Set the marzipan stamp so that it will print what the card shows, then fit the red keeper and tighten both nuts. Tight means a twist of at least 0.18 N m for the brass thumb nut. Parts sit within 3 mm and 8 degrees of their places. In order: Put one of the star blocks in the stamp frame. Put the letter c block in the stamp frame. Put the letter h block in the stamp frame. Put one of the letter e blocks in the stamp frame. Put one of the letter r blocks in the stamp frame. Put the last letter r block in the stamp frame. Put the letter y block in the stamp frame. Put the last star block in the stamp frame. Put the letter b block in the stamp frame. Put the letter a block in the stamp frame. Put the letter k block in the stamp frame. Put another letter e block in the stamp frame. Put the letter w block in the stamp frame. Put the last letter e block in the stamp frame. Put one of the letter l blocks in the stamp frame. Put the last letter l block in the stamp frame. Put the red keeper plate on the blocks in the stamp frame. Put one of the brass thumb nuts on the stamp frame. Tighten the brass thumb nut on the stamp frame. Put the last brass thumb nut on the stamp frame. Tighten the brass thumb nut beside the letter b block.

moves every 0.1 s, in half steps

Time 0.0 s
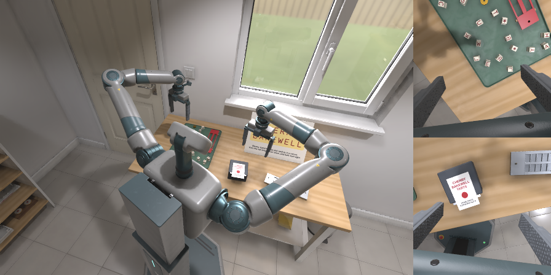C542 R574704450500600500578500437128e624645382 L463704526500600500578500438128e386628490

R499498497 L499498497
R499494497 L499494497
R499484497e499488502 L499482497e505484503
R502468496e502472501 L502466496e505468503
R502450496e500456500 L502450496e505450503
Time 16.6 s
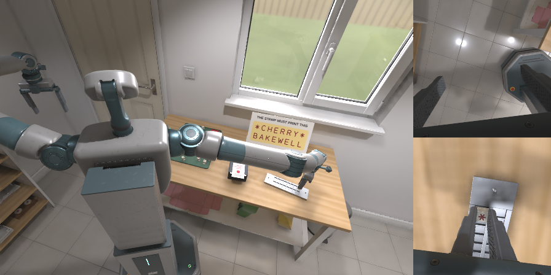C542 R654767434500600500454500411018e593661390 L303665474500600500598500518128e278589393

R500516500
R499512497
R499510497
hold
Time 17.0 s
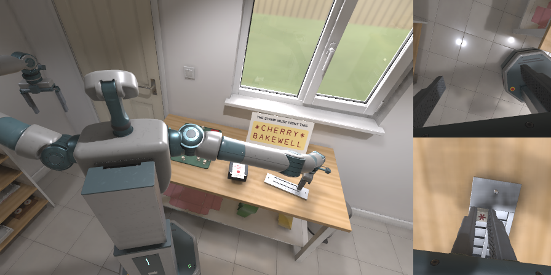C542 R654770435500600500453500411018e593663392 L303665474500600500598500518128e278589393

hold
hold
hold
R499500497500500500510
R499500497500500500506
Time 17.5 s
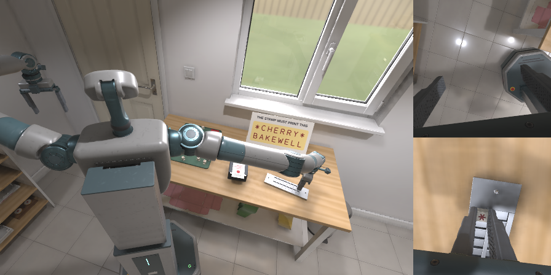C542 R654771435500600500454500411026e593663392 L303665474500600500598500518128e278589393

hold
hold
R496484500
R495462502
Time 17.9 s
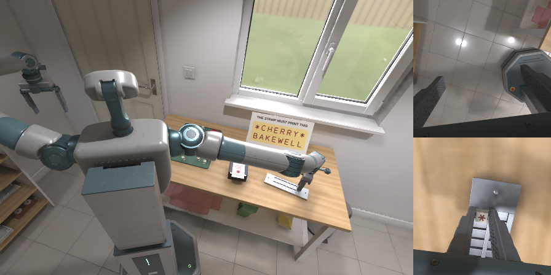C542 R654771435500600500453500411024e593663392 L303665474500600500598500518128e278589393

R477442515
R449434534500498500500
R419442558500494500500e499452466
R400456573500488500500e501466480
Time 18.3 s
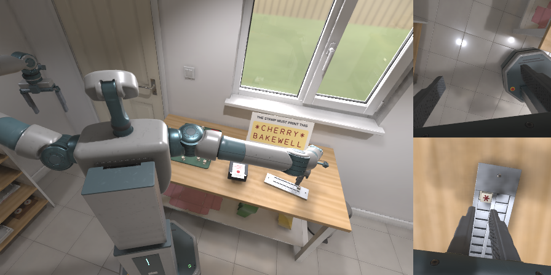C542 R648761440501600500455500411024e593655387 L303665474500600500598500518128e278589393

R392468580502486501508e502480492
R391474581502484501500e504482506
R389476581501482503500e503482515
R389476581499482502500e504486527
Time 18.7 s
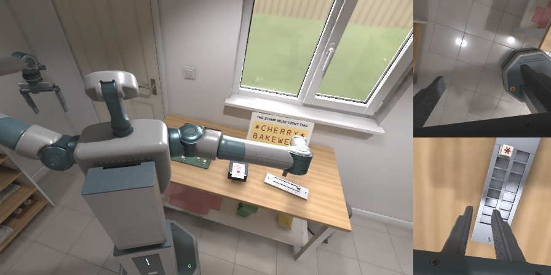C542 R629756454501600500463500407032e594651386 L303665474500600500598500518128e278589393

R389478581499482502500e505490534
R389480581502482501500e506492541
R389484581502482501500e506496550
R389484581501482503500e505496556
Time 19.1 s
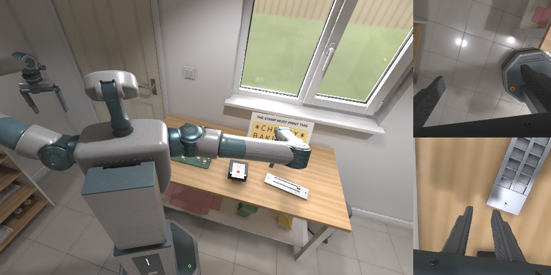C542 R611753468501600500473500404032e594649393 L303665474500600500598500518128e278589393

R389486581499482502500e504498567
R389488581499482502500
R388490582500482500500
R389492581502482501500
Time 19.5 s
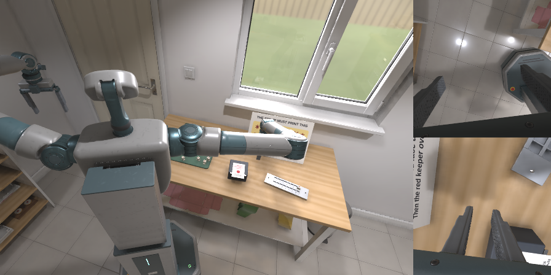C542 R592751482501600500484500401032e595649405 L303665474500600500598500517128e278589393

R389492581502482501500
R389494581502482501500
R388494582500482500500
R388496582500482500500
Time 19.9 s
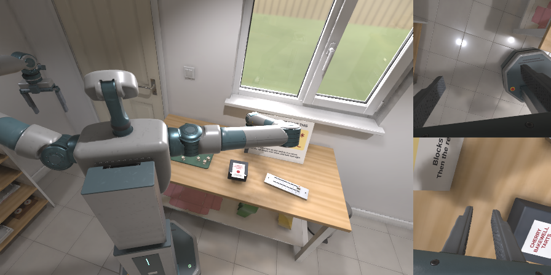C542 R573751497501600500494500400032e593648422 L303665474500600500598500518128e278589393

R388496582499482502500
R388496580501482503500
R389496581502482501500e460494619
R389496581502482501500
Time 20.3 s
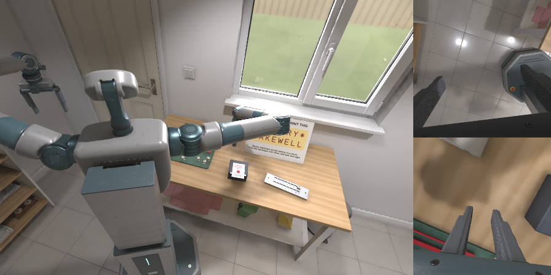C542 R554750511500600500505500400032e588647442 L303665474500600500598500517128e278589392

R391494581500482500500
R389496581500482500500
R388498582502482501500
R388500582502482501500
